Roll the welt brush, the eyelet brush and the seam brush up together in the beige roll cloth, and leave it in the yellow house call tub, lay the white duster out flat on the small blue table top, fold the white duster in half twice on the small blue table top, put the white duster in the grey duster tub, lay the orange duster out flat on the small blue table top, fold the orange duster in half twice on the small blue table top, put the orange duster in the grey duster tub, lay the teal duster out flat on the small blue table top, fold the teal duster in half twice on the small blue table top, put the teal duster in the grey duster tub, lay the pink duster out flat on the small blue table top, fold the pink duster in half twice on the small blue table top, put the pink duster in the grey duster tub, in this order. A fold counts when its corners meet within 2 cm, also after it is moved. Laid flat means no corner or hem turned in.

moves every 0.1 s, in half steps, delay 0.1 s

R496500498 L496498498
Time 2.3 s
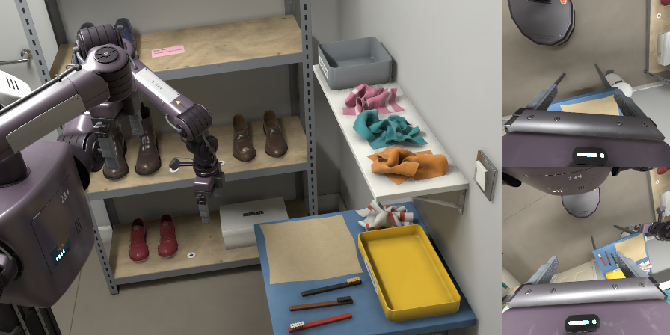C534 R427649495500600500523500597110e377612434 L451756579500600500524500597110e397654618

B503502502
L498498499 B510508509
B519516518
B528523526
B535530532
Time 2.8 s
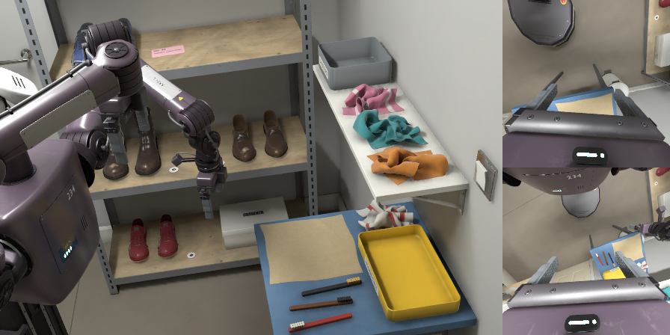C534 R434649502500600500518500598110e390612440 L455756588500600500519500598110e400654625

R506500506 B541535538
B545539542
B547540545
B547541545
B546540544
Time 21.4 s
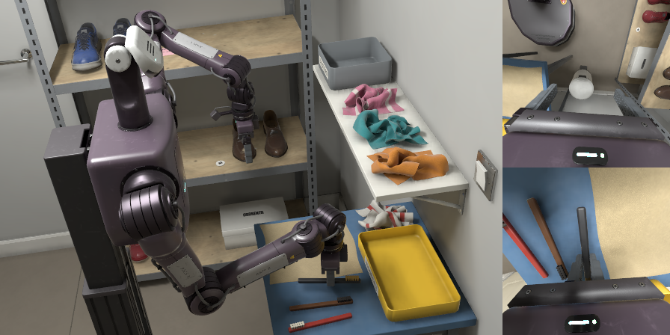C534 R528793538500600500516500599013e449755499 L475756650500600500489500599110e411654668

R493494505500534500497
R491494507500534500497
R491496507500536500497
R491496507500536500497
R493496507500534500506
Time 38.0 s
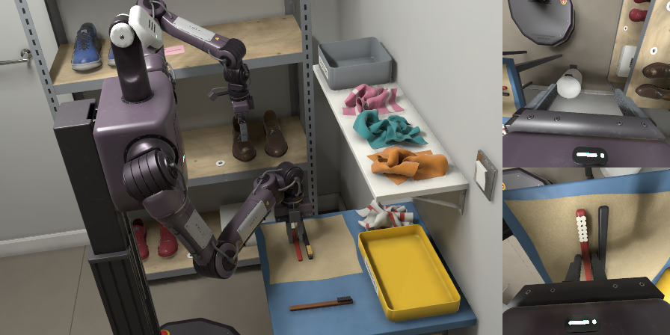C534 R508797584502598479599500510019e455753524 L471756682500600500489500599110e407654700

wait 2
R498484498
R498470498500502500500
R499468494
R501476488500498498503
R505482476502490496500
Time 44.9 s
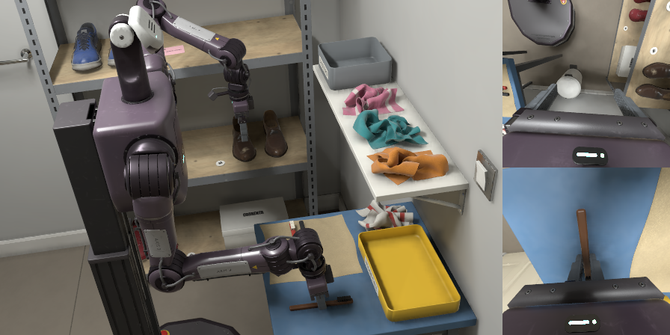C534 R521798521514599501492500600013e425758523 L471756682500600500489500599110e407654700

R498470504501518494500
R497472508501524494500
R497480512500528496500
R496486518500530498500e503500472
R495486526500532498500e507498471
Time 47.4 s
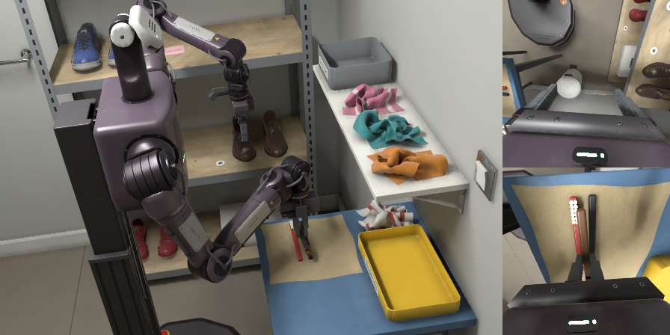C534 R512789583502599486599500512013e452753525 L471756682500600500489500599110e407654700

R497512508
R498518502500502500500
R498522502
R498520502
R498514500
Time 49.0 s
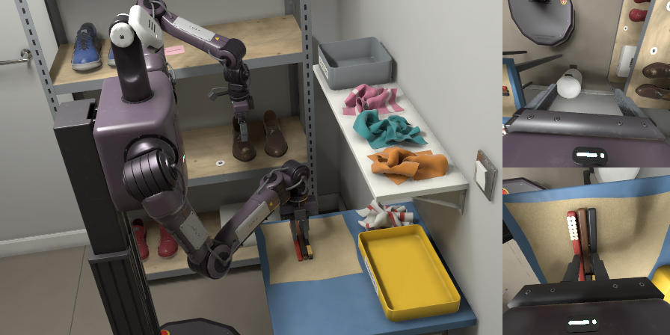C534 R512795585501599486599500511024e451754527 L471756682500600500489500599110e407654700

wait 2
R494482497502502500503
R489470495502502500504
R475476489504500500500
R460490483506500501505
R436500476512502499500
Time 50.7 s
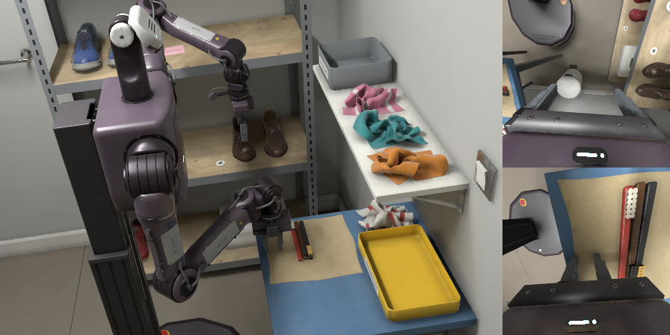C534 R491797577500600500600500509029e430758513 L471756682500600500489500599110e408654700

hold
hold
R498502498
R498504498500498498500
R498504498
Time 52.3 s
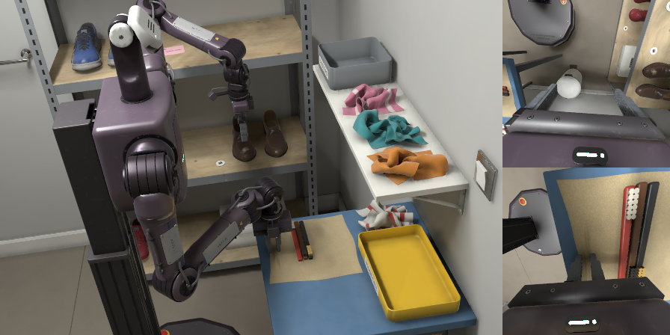C534 R491798578499600500600501510015e430758514 L471756682500600500489500599110e408654700

hold
R502504498500500498497
R504504498
R504504498500500500500
hold
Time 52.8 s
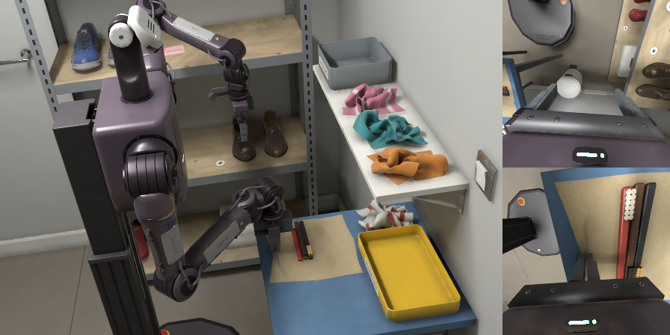C534 R492798578500600500600500510004e431758514 L471756682500600500489500599110e408654700

R502502498500500500495
R504504496
hold
R502504498
R502504498
hold
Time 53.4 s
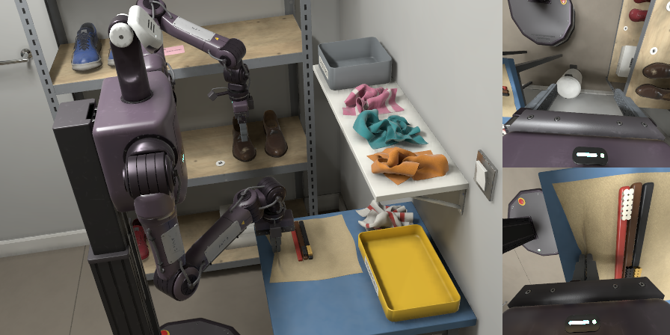C534 R493798578500600500600500510002e431758515 L471756682500600500489500599110e408654700

hold
hold
R504494498
R510482499500500498500
R514472500
R514468500
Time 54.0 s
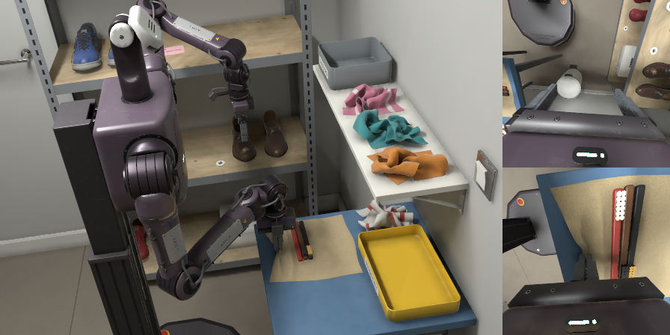C534 R495795578500600500600500510002e433758515 L471756682500600500489500599110e408654700

R516470500
R518474500
R520478500
R524482501
R528486501
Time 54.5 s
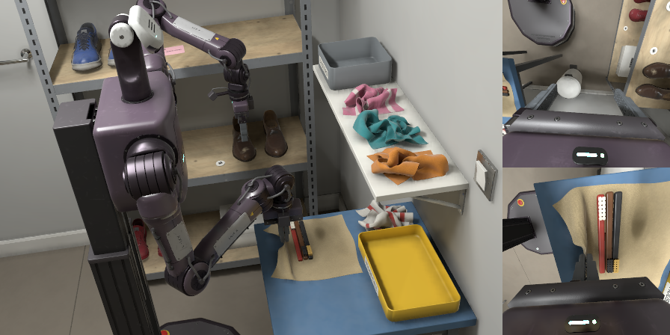C534 R501789579500600500600500510002e439757518 L471756682500600500489500599110e408654700

R530488502
R528492501
R522494501
R512496501
hold
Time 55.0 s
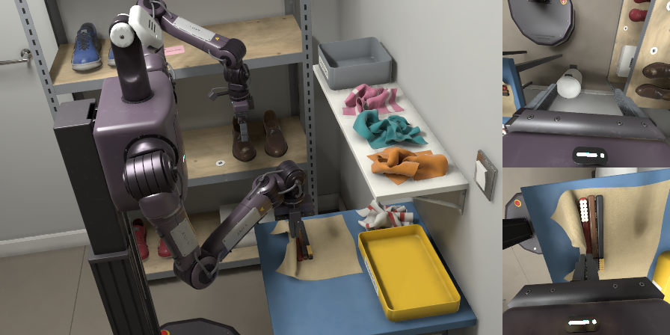C534 R508787579500600500600500510002e443756522 L471756682500600500489500599110e407654700

hold
hold
R488502497
R478504495
R468506494500502500500
R464508494
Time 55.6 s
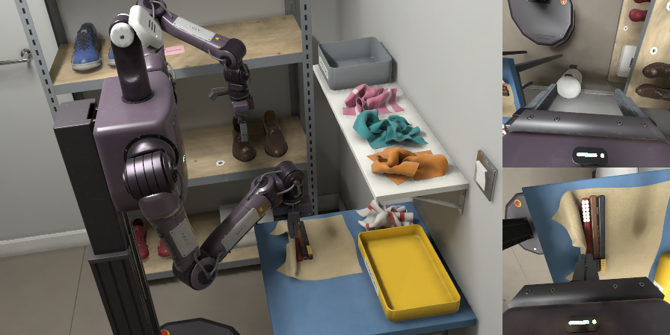C534 R505788579501600500600499510002e441757520 L471756682500600500489500599110e407654700

R466512494
R470514494
R474518495
R476520495502500500500
R476522495
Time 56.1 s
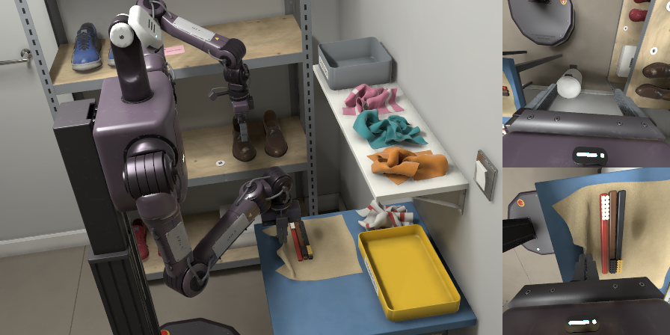C534 R497792578500600500600500509002e435757516 L471756682500600500489500599110e408654700

R480524496
R482522496
R486518496
R492510497
hold
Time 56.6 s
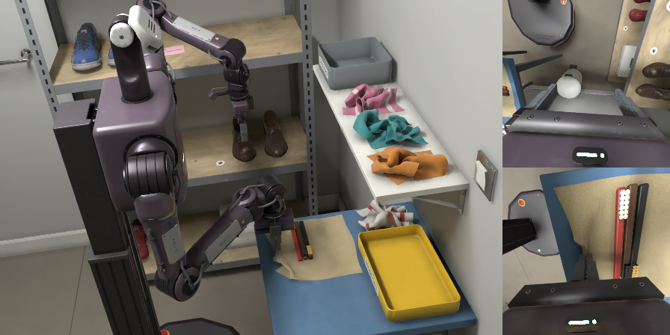C534 R493798577500600500600500509002e431758514 L471756682500600500489500599110e408654700

hold
R498498500500500500514
R492498499
R486498498498498500528
R484496496
R488494497500500500514
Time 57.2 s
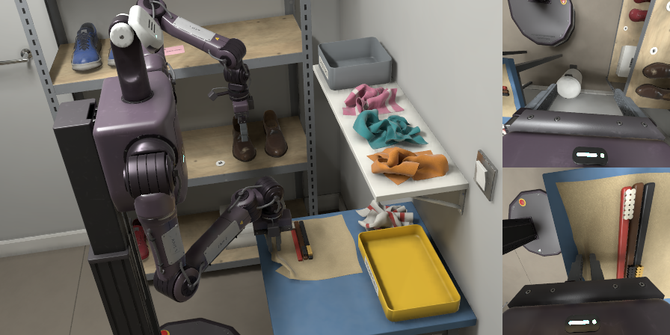C534 R491797578500600500600500510027e431758512 L471756682500600500489500599110e408654700

R492490497
R496484498
R499476494
R501476492
R501484494
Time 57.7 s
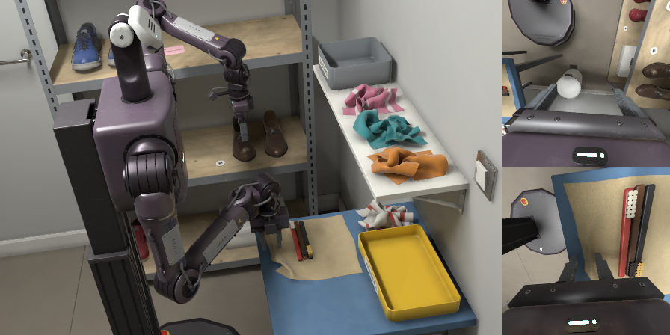C534 R490793577500600500600500510034e432757511 L471756682500600500489500599110e408654700

R498494496
hold
hold
R501496476
R506492450
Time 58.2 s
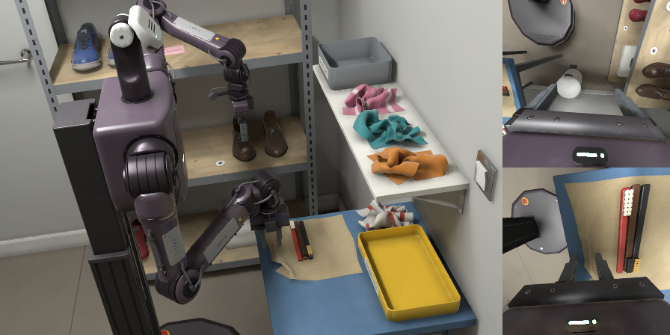C534 R490792575500600500600500510034e431757510 L471756682500600500489500599110e408654700

R510490429
R512488413
R513486407
R513486409
R511488425
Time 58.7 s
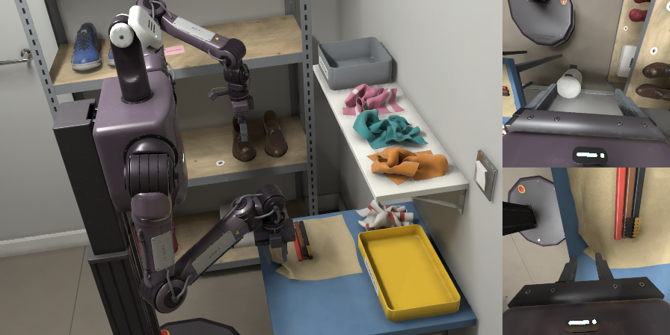C534 R494788552500600500600500510034e422756503 L471756682500600500489500599110e408654700

R507492442e480498502
R504496468
R499498490
hold
hold
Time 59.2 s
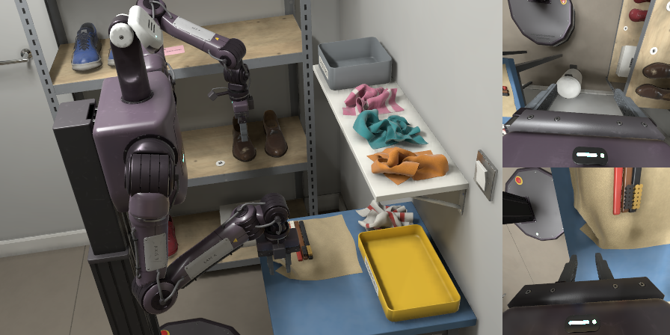C534 R495787544500600500600500510034e419756503 L471756682500600500489500599110e408654700

hold
hold
L497502494498500500500
L497508490494500497500e495520505
L500514484492502497500e491530511
L501518478490502497500e492538513
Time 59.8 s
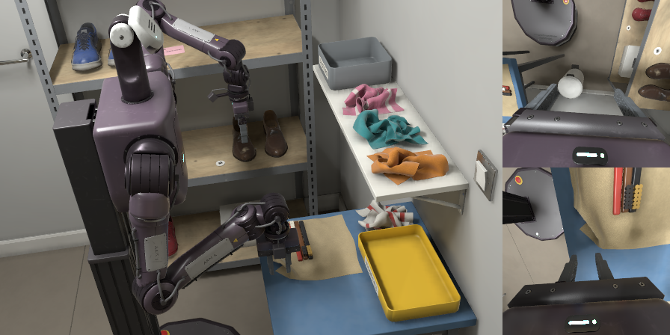C534 R495787544500600500600500510034e419756503 L471758680501600496490504599110e406657701

L502522470488504497500e492546515
L505526460485506494500e494550513
L506530448483508494500e496558514
L511530439483512494500e507566513
L515530427481516494500e517570510
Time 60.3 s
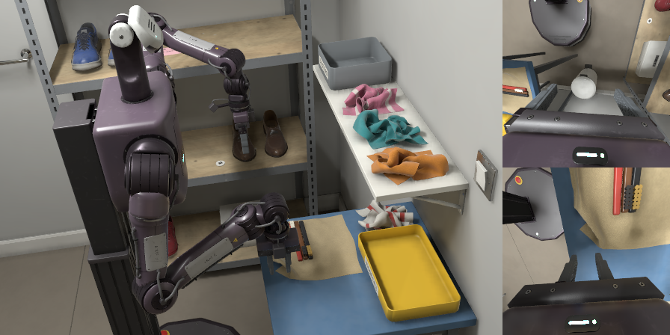C534 R495787544500600500600500510034e419756503 L473766668505598481497519598110e405672705

L518530416481520494500e525572511
L521526406481526492500
L520522398481530492500e546572501
L519518391483534492500e559564497
R498500498 L519512389487538488500e567556492
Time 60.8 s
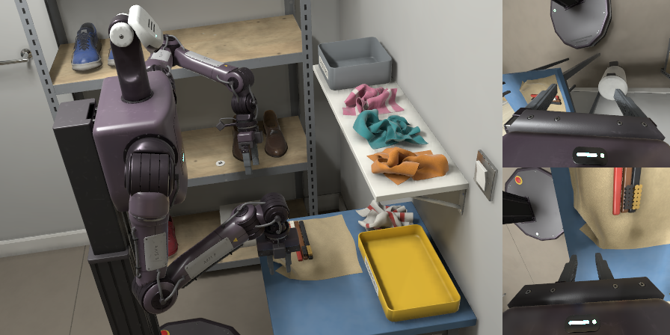C534 R495787544500600500600500510034e419756503 L479774642504593462524536590110e416691706

L515508391491542489500e578544487
L508506396493546489500e587532480
L505504404497548488500e592520475
L498504415504548486500e592508471
L494504431508550487500e591496466
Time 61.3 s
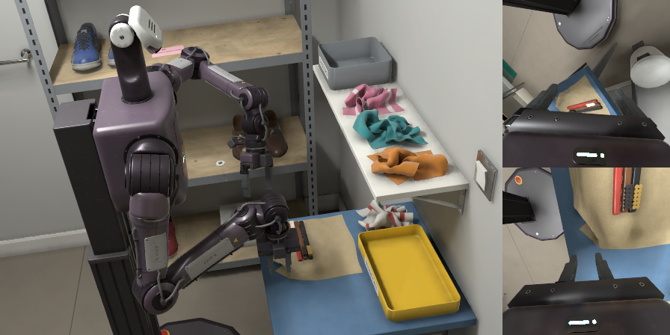C534 R495787544500600500600500510034e419756503 L482776615496591459564534569110e440699700

L494504447512548487500e587484464
L494506463516546486500e583472459
L496510479518544486500e573464460
L499510492520542488500e567458458
L502508504522538488500e557458460
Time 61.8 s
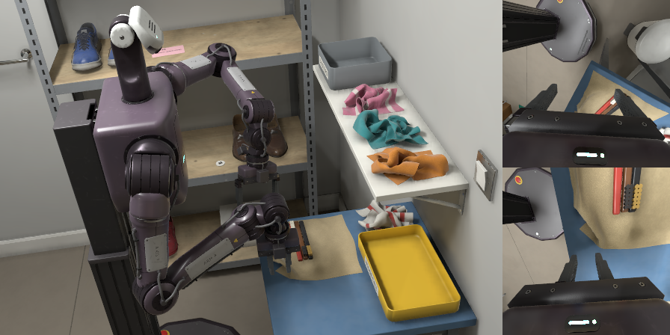C534 R495787544500600500600500510034e419756503 L481778606492597476591517538110e462691689

L505506513522532488500e547458463
L508506519519528490500e540456465
L510504521517524490500e530462467
L512500522517520492500e523468475
L508500519515514494500e519474478
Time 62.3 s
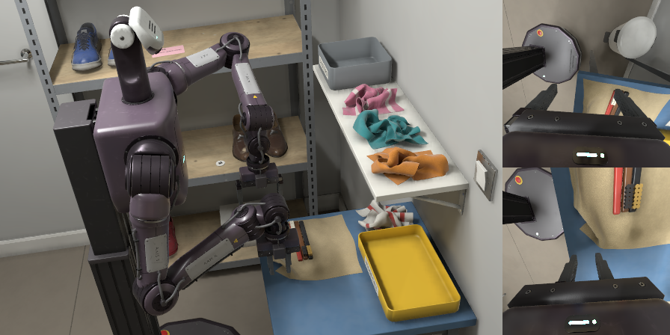C534 R495788544500600500600500510034e419756503 L484780612498600495599503514110e472680680

L507500513509510495500e512480483
L503500508504506498500e505488493
hold
hold
hold
hold
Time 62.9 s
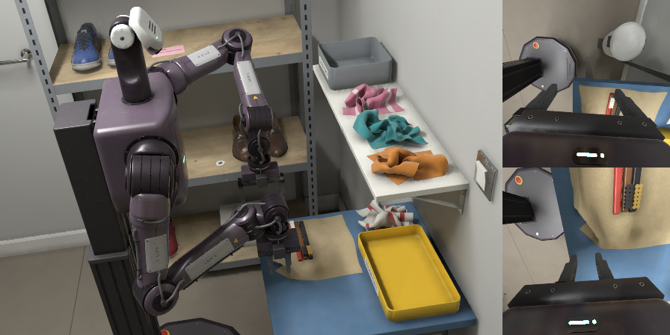C534 R495787544500600500600500510034e419756503 L485780614500600500600500509110e473677678

hold
L496498498
hold
L496498500
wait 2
R498500502500506500500 L498502498500500498487
R498502504500514500497 L498504496500500498475
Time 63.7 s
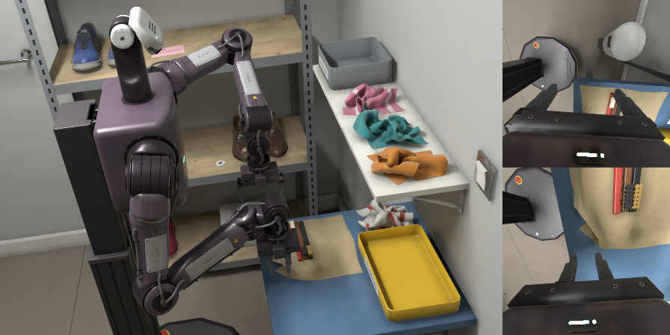C534 R495787544500600500600500509034e419756503 L485780614500600500600500510110e473677678

R499502506500522500500 L499508492
R499504508500528500500 L501512490502500500465
R497506508502532500500 L501512490
R497506508502534500500 L499512492500500500466
R495504509500534500500 L499514490
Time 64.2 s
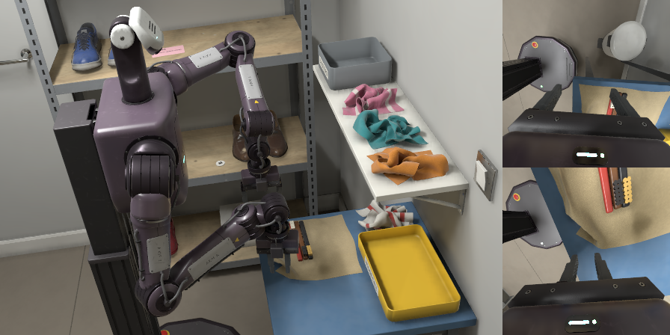C534 R495789546500600500599500484031e421756502 L485783611500600500600500510079e475679675

R495504511500534500500 L499516490500500500486
R497506512500534500500 L501516490
R499506512500534500497 L501514490500500498489
R499508510500532500500 L499516490
R497508512500532498500 L499518490500500500487
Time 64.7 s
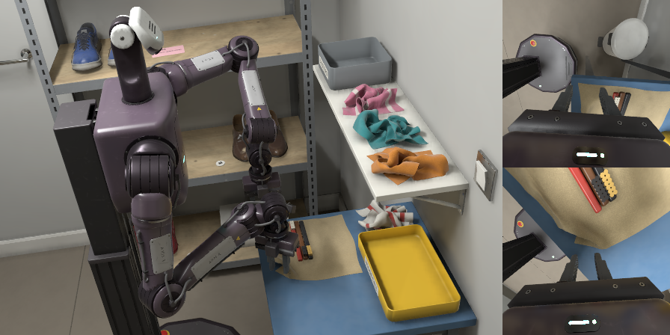C534 R495791549499600500588501453031e424756501 L486787609500600500600500510046e478683672

R497508512500530498500 L499520490
R497510512500524500500 L499520490500500500495
R497512510500514500500 L501520492
R499512508 L501518494
R501514508 L498518496
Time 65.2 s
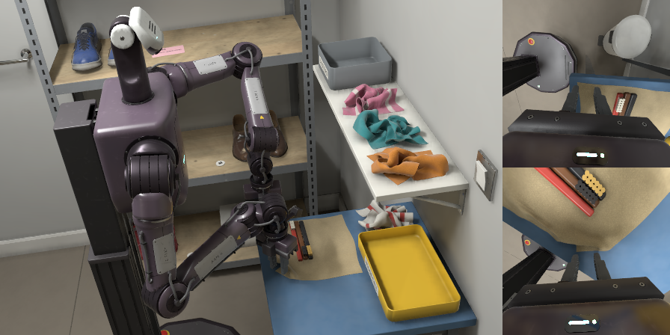C534 R494794552500600500576500435028e426756501 L486793606500600501600500510028e480687668

R501514506500500500500 L498518498
R502512504 L498514498
R502508504 L498510498
R500504502
L498500500
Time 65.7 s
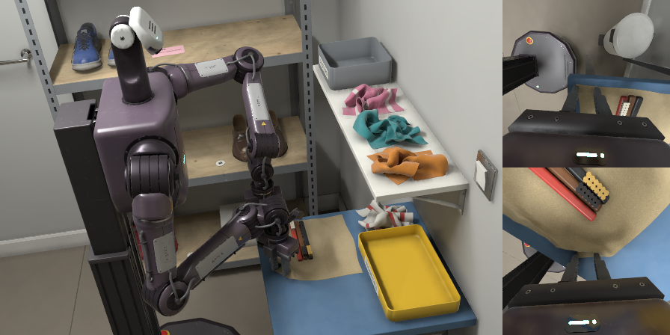C534 R495797554500600500576500435028e426757502 L486797606500600501600500510028e480689667

hold
hold
R500502498 L498502500
R500508496 L500504500
R500508496 L500506500498502500500
R500506498 L498504500
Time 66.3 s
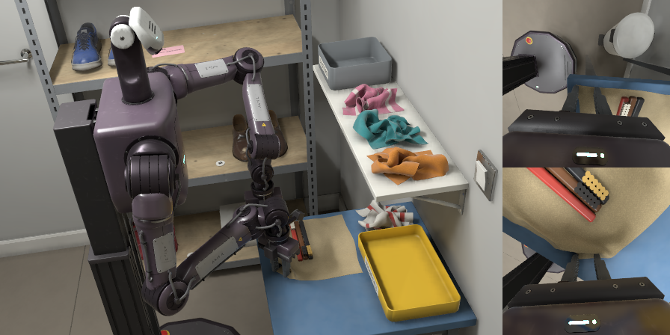C534 R495798553500600500576500435028e425757503 L487798606500600500600500509028e480689668

R498506500 L498504502500500500497
R498506500 L498504502500500500490
R498506500500500500495 L498506502500500500495
hold
L498504502500500500505
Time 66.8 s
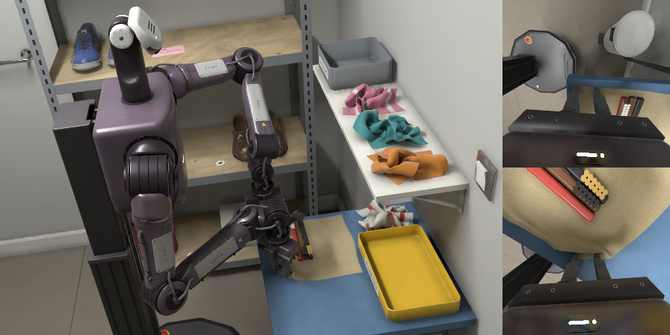C534 R496799553500600500576500435028e425757503 L486798606500600499600500509019e480689668

R498504500
hold
hold
R498504500500500500497 L498504500502500500496
hold
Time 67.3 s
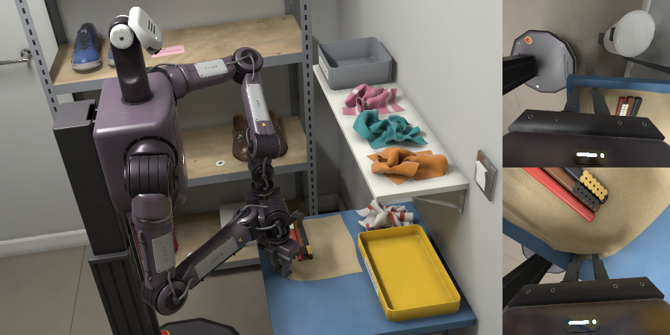C534 R496799553500600500576500435021e425757503 L487798606500600499600500509024e480689668

R498504498500500500496 L500504502500500500490
R500504498
R500504498500500500496 L500504502500498500497
L502504502500498500493
R498506498500500500497 L502504502500500500497
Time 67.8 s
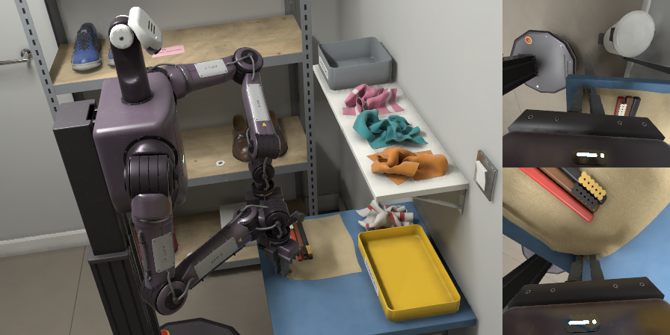C534 R496799553500600501576500435013e424757504 L487798606500600499600500509006e480689668

R500504498 L502504502502500500505
R500504498500500502497 L502504502502500500503
L502504500
R498506498500500500497 L504504500500500498497
L502504500500500498495
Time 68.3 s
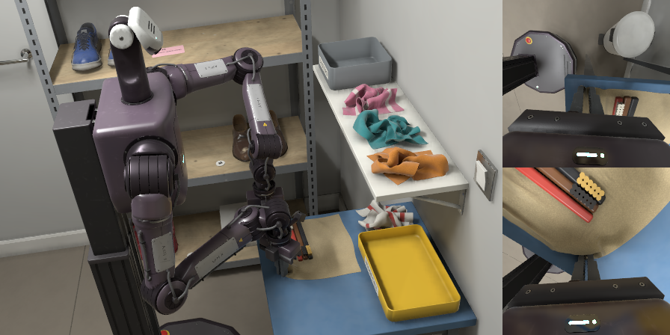C534 R496799553500600501576501435002e424757504 L488798606500600500600500509010e480689668

R500504496 L502504502
L502504502
hold
R500506496 L502504502
L502504502
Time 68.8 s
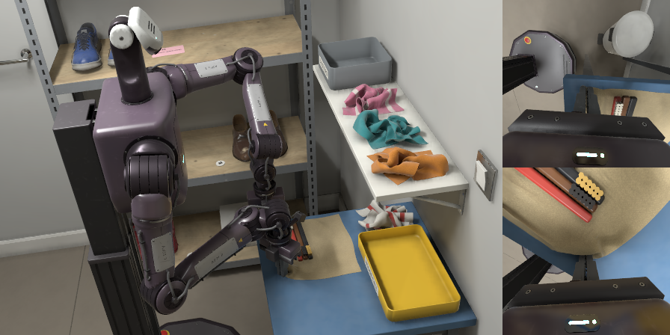C534 R496799553500600501576501435002e424757504 L488798606500600500600500509002e480689668

hold
R498504498
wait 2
R496502496498492500500 L502502502
R497500494498482500500 L502500500
R495494489498474502500 L502496500500498500500
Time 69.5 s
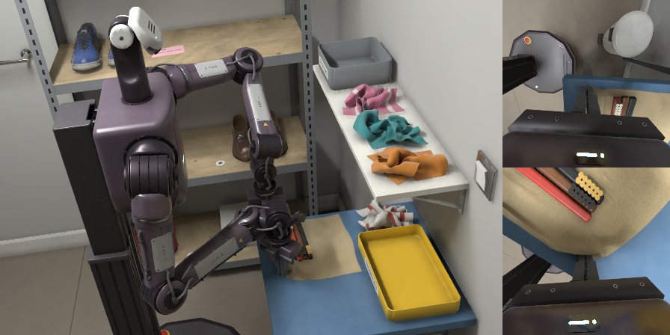C534 R497798552500600500579500438002e424757504 L489798606500600500600500509002e480689668

R493490487498468502500 L502492500
R495488489498464500500 L502490500
R497488490500464500500 L502490500
R499490490500466500500 L502490500
R501490490500466500500 L504490500
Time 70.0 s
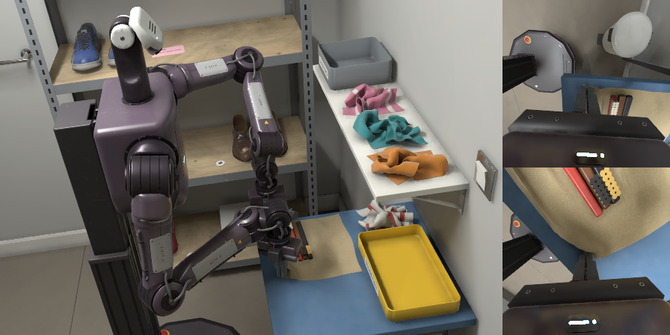C534 R496796549500600500594500466002e422757503 L490796606500600500600500510002e480688668

R503490488500464500500 L506490501
R505490489500466500500 L506490501
R505488493500470500500 L506488501
R507488495500474500500 L506486503
R510484497500480500500 L510484503
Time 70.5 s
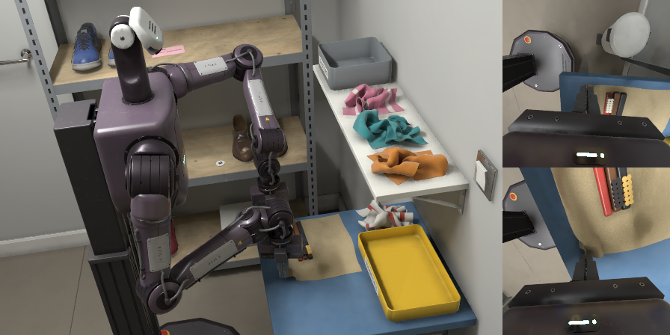C534 R498793547500600500600500496002e421757505 L492793606500600500600500510002e479686669

R512480499500486500500 L514482502
R516478500500490500500 L518478500
R522478501500492500500 L522476503
R526482503500494500500 L526482503
R528488503500496500500 L528488503
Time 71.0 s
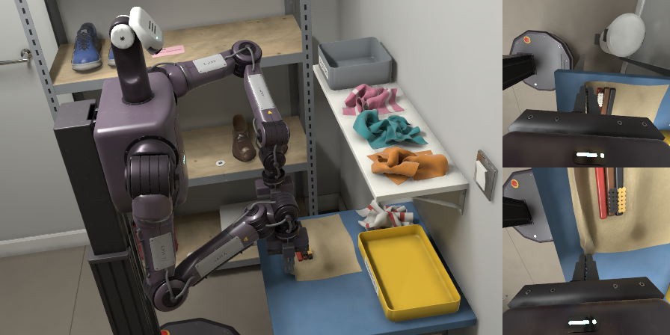C534 R503788547499600500600501508002e427758508 L497788607500600500600500510002e479683669

R530492502 L530492504e505490491
R534494502 L534496502e508488487
R530498504 L530498502e507496489
R522498503e521500513 L522498503
R510498501e513506508 L510498501
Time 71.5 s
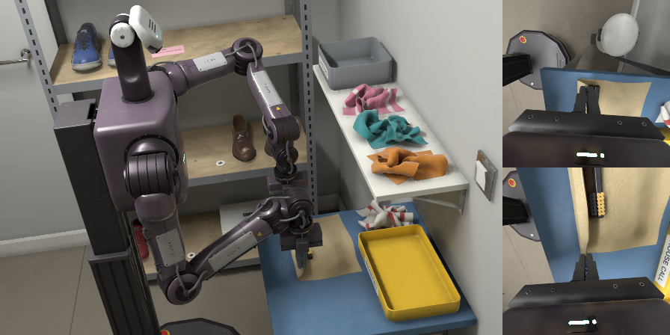C534 R512786547499600500600501509002e434757512 L506786608500600500600500510002e480682667

Re506506503
hold
hold
R500500500 L498500500500500502500
R506504501 L502504500499500508500
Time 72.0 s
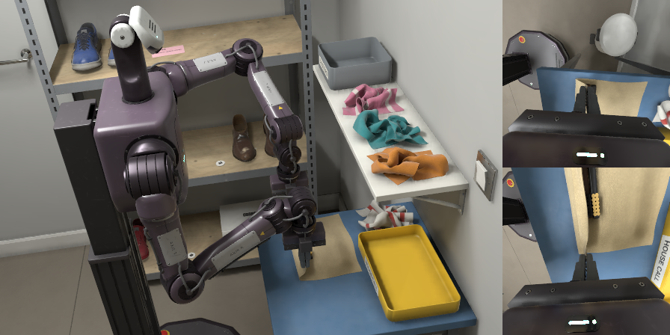C534 R512787548499600500600501509002e434757513 L507787608500600500600500510002e480682667

R510508501 L508508499500500516500
R516512502500498502500 L510514499499500526500
R520516500500498504500 L512516501496500530500
R518518500499500506500 L512514501497500524500
R512516501499500506500 L508512501498500518500
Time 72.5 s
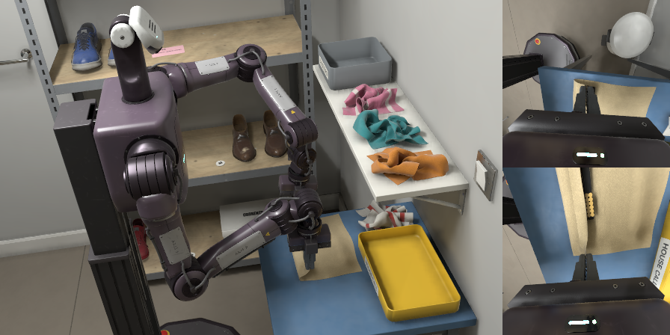C534 R517790548497600499599503510002e438757516 L510790608480598498597520510002e484686659

R508516503499500506500 L504512500498500516500
R508518501499500506500 L502512500498500516500
R508516501499500506500 L502510500499500512500
R506510501500500504500 L504506500499500506500
hold
